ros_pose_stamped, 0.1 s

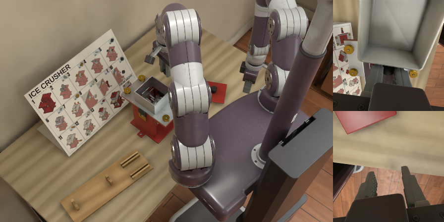R 262 -319 83, 0 0 -100, 48 -88 0, 44. L 409 -11 278, 0 0 -100, -100 -1 0, 21. Base. Camera -293 576 1364, 43 -36 -83, -64 -77 0
right_pose: {position: {x: 0.2620, y: -0.3185, z: 0.0832}, orientation: {x: -0.968, y: -0.250, z: 0.001, w: 0.002}}
right_gripper: {position: 0.0441}
left_pose: {position: {x: 0.4086, y: -0.0111, z: 0.2781}, orientation: {x: -0.709, y: 0.705, z: 0.001, w: 0.002}}
left_gripper: {position: 0.0208}
base: {forward: 0.0000, left: 0.0000, turn_left: 0.000}

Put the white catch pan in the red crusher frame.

right_pose: {position: {x: 0.2622, y: -0.3194, z: 0.0828}, orientation: {x: -0.968, y: -0.250, z: 0.001, w: 0.002}}
left_pose: {position: {x: 0.4088, y: -0.0123, z: 0.2783}, orientation: {x: -0.709, y: 0.705, z: 0.002, w: 0.002}}
left_gripper: {position: 0.0002}
base: {forward: -0.0149, left: -0.0222, turn_left: 0.084}
